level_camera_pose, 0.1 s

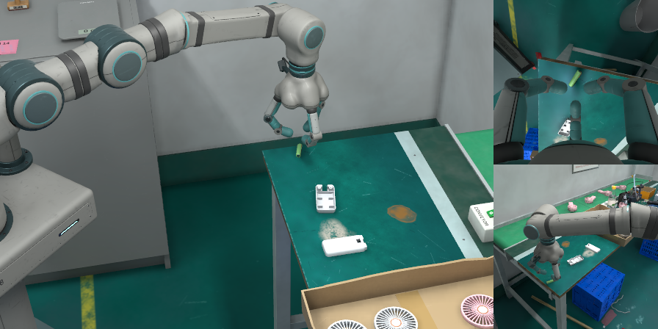R 94 1152 1581, 0 100 0, 99 0 -12, 35, tips 0 -28 161, 23 13 160, -23 13 160. Camera 1201, -2 61 79, 100 3 0
R523788645500600500599500488035t500500500i500500500m500500500

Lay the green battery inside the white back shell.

R524789645500600500599500488035
